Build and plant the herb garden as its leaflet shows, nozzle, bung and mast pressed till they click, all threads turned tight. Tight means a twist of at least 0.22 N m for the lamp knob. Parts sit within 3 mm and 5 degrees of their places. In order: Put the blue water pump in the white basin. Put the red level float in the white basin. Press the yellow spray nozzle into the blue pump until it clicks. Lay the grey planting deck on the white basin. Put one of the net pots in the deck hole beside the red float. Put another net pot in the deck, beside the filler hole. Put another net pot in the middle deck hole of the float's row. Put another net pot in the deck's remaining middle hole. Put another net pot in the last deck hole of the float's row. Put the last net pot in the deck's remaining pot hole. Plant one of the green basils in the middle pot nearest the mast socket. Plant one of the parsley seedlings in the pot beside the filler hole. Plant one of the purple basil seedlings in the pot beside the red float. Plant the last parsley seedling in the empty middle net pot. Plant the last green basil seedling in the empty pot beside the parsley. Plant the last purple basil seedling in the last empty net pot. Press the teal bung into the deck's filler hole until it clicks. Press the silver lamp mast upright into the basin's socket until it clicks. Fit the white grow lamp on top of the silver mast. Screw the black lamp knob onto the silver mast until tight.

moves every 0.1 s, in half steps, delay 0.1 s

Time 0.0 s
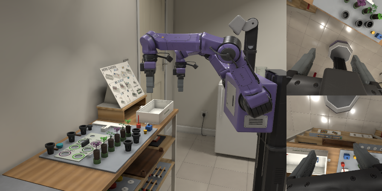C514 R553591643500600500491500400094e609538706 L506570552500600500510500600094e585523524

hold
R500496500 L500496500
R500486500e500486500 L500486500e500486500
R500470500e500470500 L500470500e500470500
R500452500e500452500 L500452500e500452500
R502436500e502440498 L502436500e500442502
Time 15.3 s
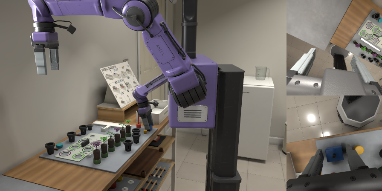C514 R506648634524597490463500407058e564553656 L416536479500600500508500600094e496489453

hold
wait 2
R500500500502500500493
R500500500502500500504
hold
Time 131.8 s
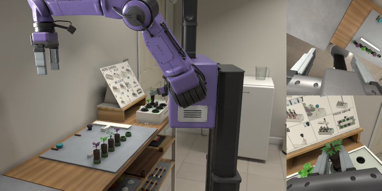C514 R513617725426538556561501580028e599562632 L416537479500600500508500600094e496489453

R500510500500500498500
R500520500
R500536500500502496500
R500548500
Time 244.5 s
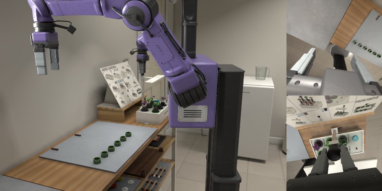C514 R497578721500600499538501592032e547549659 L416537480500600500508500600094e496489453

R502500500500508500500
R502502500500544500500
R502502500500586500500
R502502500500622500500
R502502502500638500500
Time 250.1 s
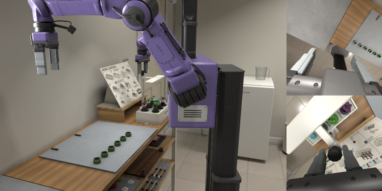C514 R497578721500600501435501424043e548549659 L416536480500600500508500600094e496489453

R500500500500346500500
R500498500500346500500
R500500500500346500500
R500500498502348500500
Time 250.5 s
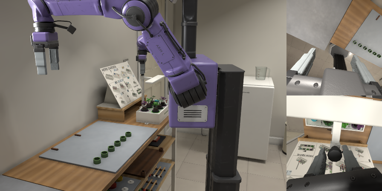C514 R497578721499600501500501400043e548550659 L416536480500600500508500600094e496489453

R500500498502348500500
R500500498502348500500
R500498500500346500500
R500498500500346500500
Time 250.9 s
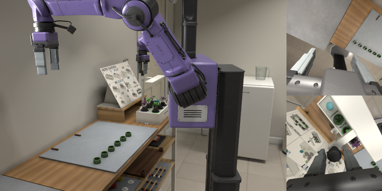C514 R497578721499600501577501437043e548550659 L416536480500600500508500600094e496489453

R500500500500346500500
R500500500500348500500
R500500498500348500500
R500500498500348500500
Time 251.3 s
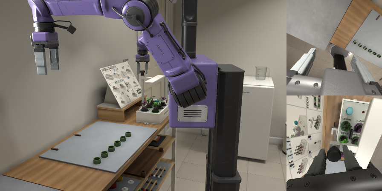C514 R497578721499600499599501511043e547550659 L416536480500600500508500600094e496489453

R500500498500350500500
R500500500500382500500
R502500500500426500500
hold
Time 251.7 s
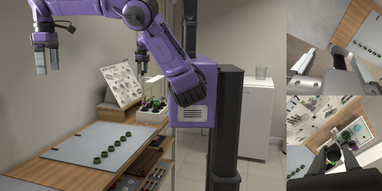C514 R497578721500600499567501574043e547550659 L416536480500600500508500600094e496489453

hold
R500498500500496500500
hold
hold
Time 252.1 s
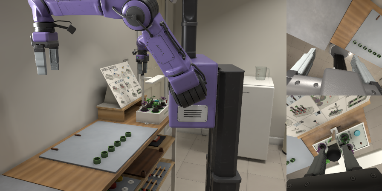C514 R497578721500600499560501580043e547550659 L416536480500600500508500600094e496489453

R500500500500500500486
hold
hold
hold
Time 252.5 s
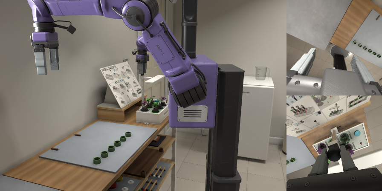C514 R497578721500600499559501580032e547550659 L416537479500600500508500600094e496489453

R502500500500504500500
R502500500500536500496
R500500500500578500500
R500500500500618500500
R500500500500640500500
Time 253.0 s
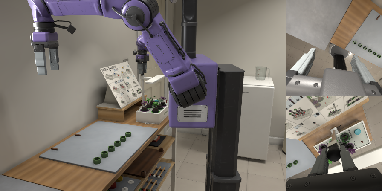C514 R497578721500600499575501567032e547550659 L416537479500600500508500600094e496489453

R500500500500648500500
R500500502500652500500
R500500502500652500500
R502500502500654500500
